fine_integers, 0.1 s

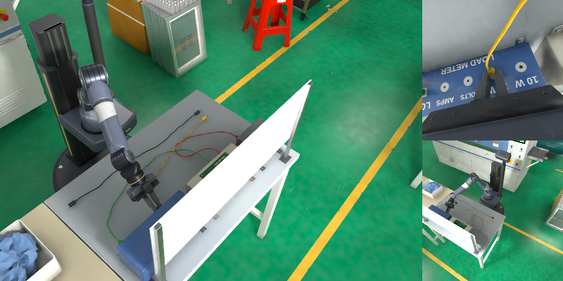R 703 -214 68, 73 0 -68, 0 100 0, 12. Base. Camera 1278 -707 1345, -38 52 -76, 76 64 6
70265,-21428,6757,-53,23219,23,1201,0,0,0

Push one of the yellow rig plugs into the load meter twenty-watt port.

71212,-21407,6736,-60,23114,-8,0,20,-1,3
